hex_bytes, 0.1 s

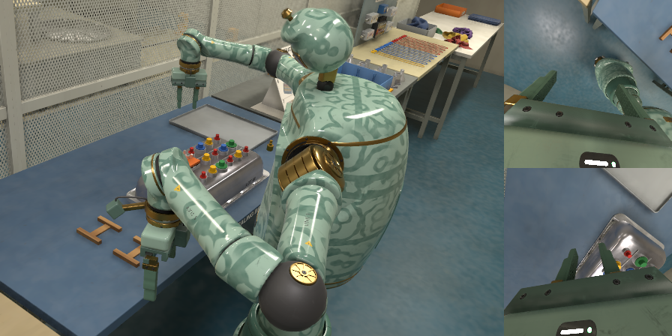R -125 651 1562, 1 100 1, 97 -1 22, 40. L -76 629 705, 0 100 0, 15 0 99, 110. Base. Camera 839, 7 48 87, 99 -15 0

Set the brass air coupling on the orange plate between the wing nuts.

800800800800800800A3F80080080080080080000080480A746
